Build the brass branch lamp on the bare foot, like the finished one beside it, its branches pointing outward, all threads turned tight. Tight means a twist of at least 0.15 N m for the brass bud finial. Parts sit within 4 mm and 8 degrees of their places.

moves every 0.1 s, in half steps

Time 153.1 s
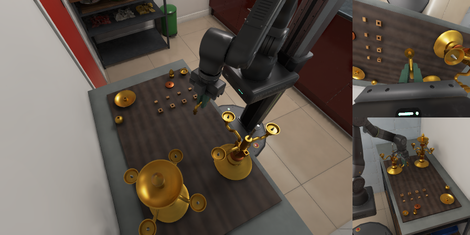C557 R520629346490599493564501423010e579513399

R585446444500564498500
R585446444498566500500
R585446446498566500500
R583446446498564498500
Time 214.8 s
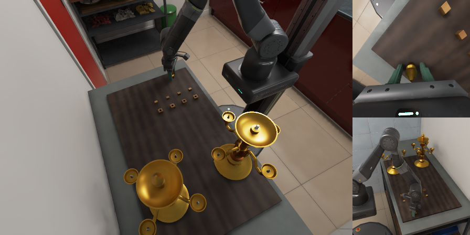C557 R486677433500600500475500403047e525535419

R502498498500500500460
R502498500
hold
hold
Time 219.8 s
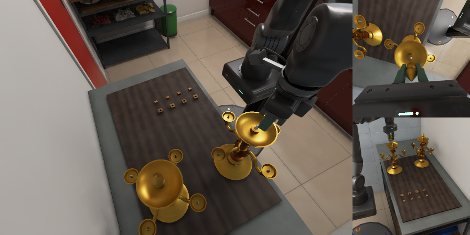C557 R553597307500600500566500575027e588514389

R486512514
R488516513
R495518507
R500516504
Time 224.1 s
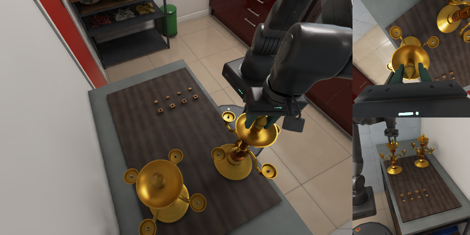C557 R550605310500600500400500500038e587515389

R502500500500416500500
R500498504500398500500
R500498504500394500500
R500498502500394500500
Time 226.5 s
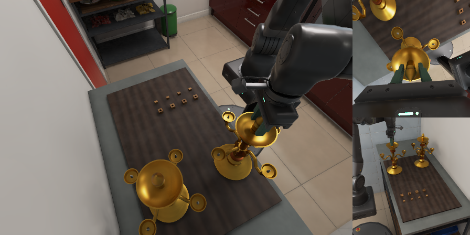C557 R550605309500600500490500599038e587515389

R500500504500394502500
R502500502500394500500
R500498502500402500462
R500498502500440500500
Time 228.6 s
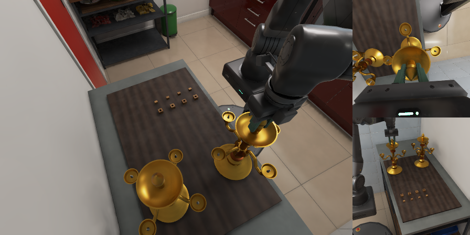C557 R550605309500600500598500521027e587515389

R497500508500608500500
R497500508500608500500
R497500508500610500500
R497500508500610500500
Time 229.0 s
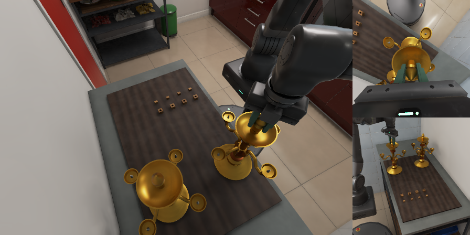C557 R550605309500600500582500443027e587515389

R497500508500608500500
R497500508500608500500
R497500506500608500500
R497500506500608500500
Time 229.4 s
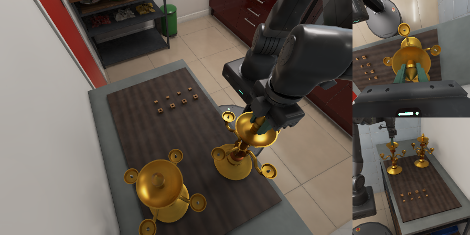C557 R550605309500600500517500401027e587515389

R497500506500608500500
R497500506500610498500
R497500506500610498500
R497500506500608500500
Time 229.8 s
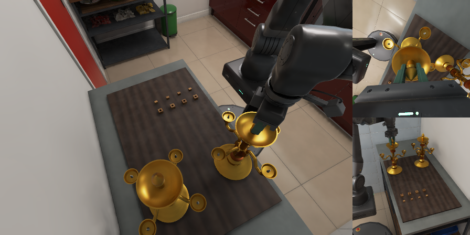C557 R550605309500600499440500420027e587515389

R497500506502608500500
R497500506502608500500
R497500506500608500500
R497500506500602500511
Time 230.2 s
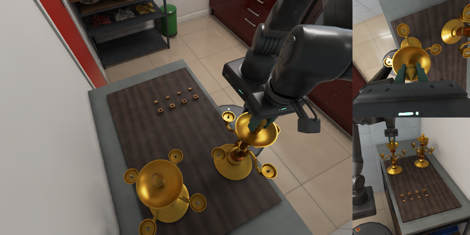C557 R550605309500600500401500487027e587515388

R497500506500564500500
R497500506500524500500
hold
hold
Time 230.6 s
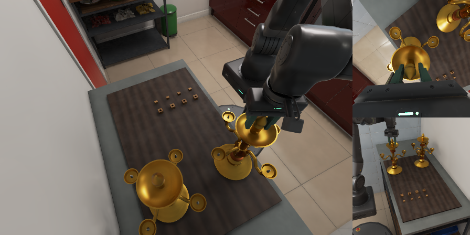C557 R550605310500600500400500506038e587515389

hold
R502498502500492500500
R500498502500456500500
R500498502500416500500
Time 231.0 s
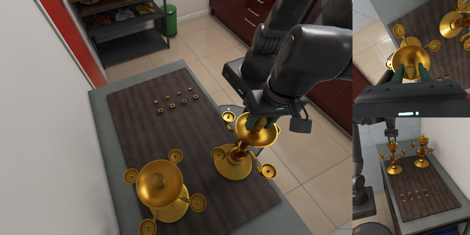C557 R550605309500600500401500483038e587515388

R500498502500398500500
R500498504500394500500
R500500504500394500500
R500500504500394500500
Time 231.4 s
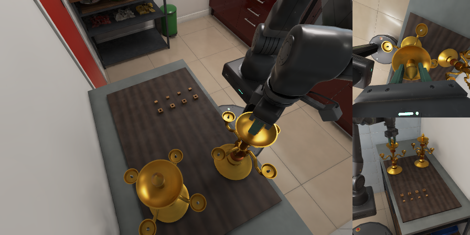C557 R550605310500600500444500417038e587515388

R502498502500394500500
R502498502500394500500
R500498502500394500500
R500498502500394500500
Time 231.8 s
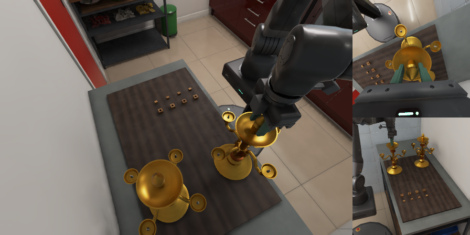C557 R550605309500600500521500402038e587515388

R500498504500394500500
R500500504500396500500
R500500502500396500500
R500498502500394500500
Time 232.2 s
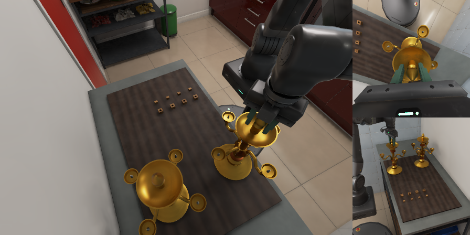C557 R550605309500600500585500447038e587515389

R500498502500394500500
R500498504500394500500
R500500504500394500500
R500498504500394500500
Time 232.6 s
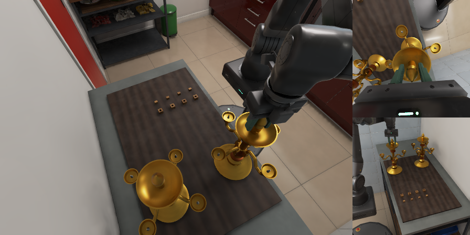C557 R550605310500600500597500525038e587515389

R500498502500394500500
R500498502500394500500
R500500502500394500500
R502500502500394500500
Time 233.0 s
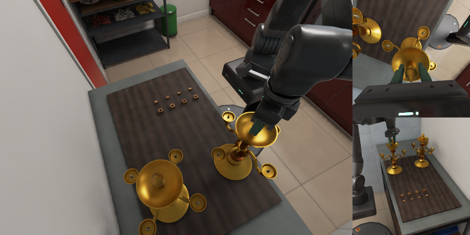C557 R550605309500600500548500588038e587515388

R502498502500394500500
R500498504500394500500
R500498504498394500500
R500500502498396500500
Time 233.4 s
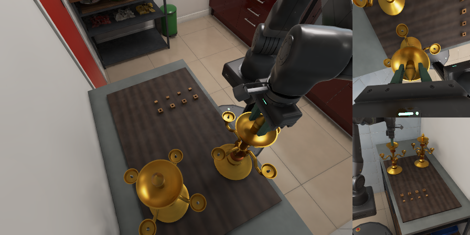C557 R550605309500600500470500595038e587515389

R500498502500396500500
R500498502500402500462
R500498504500438500500
R500500504
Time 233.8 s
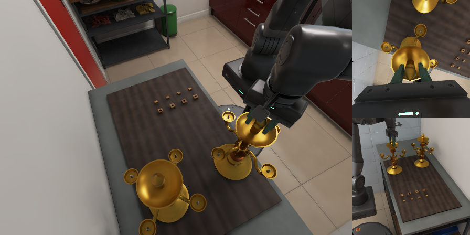C557 R550605309500600500423500564030e587515388

hold
R497500506500500500500
hold
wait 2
R497500506500546500500
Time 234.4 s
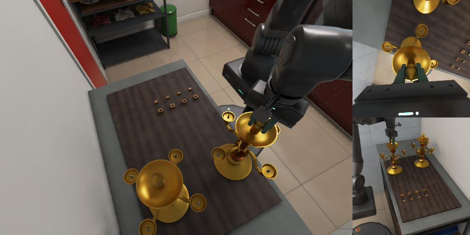C557 R551605309500600500423500564027e587515388

R497500506500590500500
R497500506500606500500
R497500506500608500500
R497500506500608500500
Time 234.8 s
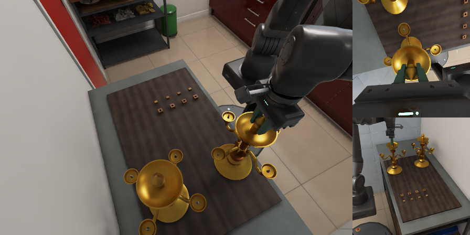C557 R551605309500600500485500599027e587515388

R497500506500608500500
R497500506500610500500
R497500506500610500500
R497500508500608500500
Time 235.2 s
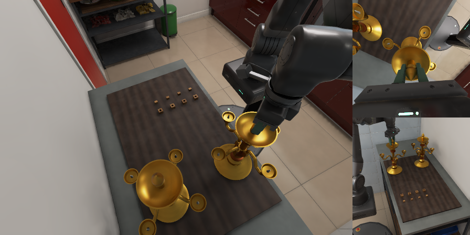C557 R551605309500600500561500579027e587515389

R497500508500608500500
R497500508500608500500
R497500508500608500500
R497500508500608500500
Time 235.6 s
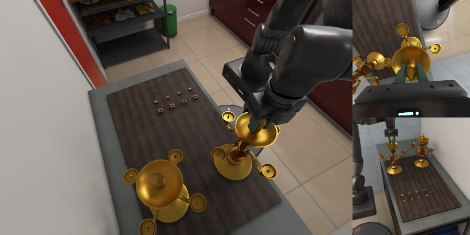C557 R550605309500600500599500511027e587515389

R497500508500608500500
R497500508500610500500
R497500508500610498500
R499500508500608498500
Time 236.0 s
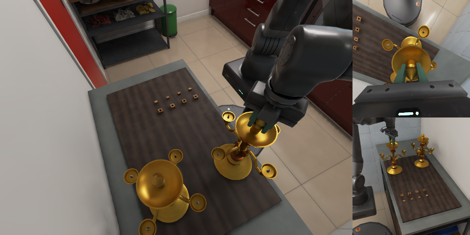C557 R550605309500600500576500435027e587515389

R499500506500608500500
R499500506500608500500
R499500506500608500500
R499500506500608498500
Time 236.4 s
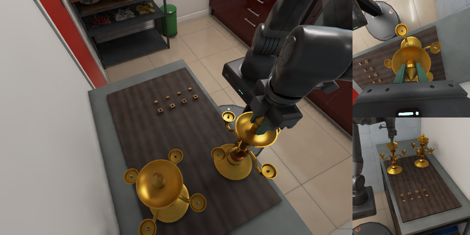C557 R550605309500600500507500400027e587515388

R497500506500610500500
R497500506500610500500
R497500506500608500500
R497500506500608500500
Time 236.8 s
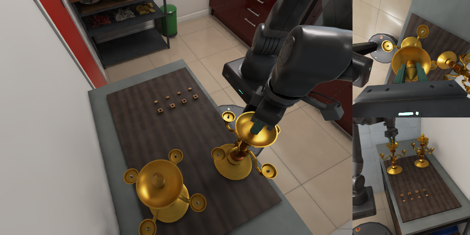C557 R550605309500600500432500426027e587515388

R497500506500608500500
R497500506500608500500
R497500506500602500500
R497500506500564500500
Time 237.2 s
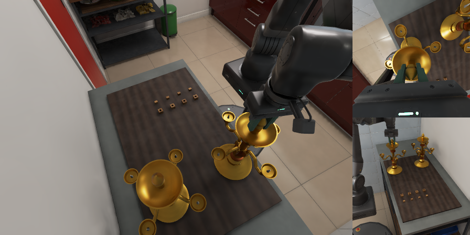C557 R550605309500600500400500496027e587515388

R497500506500524500500
hold
hold
R500498502500500500500
hold
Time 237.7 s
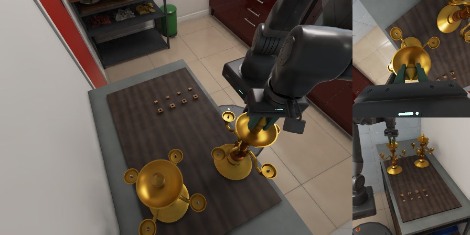C557 R550605309500600500400500506027e587515389

hold
hold
R500498504500500500511
hold
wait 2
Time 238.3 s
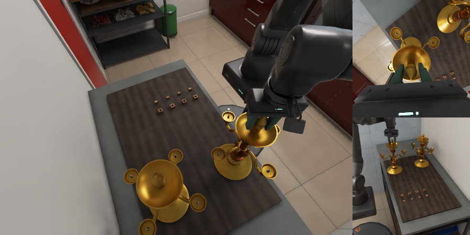C557 R550605309500600500400500505038e587515389

R500500502500498500500
R500500502500466500500
R498500504500424500500
R497500506500402500500
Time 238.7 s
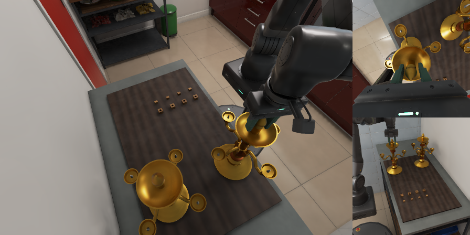C557 R550605309500600500403500477038e587515388

R500498504500398500500
R500498502500398500500
R500498502500396500500
R500500504500396500500
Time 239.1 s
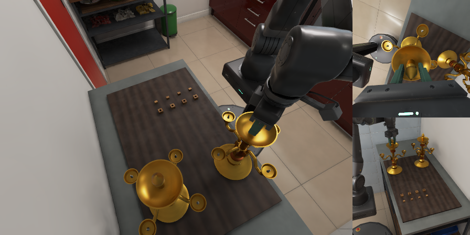C557 R550605309500600500447500415038e587515388

R502498504500396500500
R502498502500396500500
R500498502500396500500
R500500502500398500500
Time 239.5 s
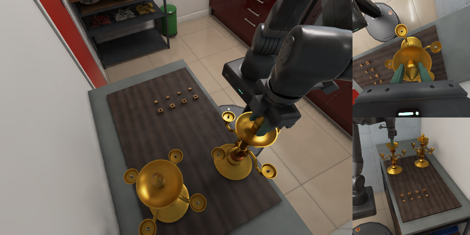C557 R550605309500600500523500403038e587515388

R500500504500398500500
R500498504500396500500
R500498502500396500500
R500498502500396500500
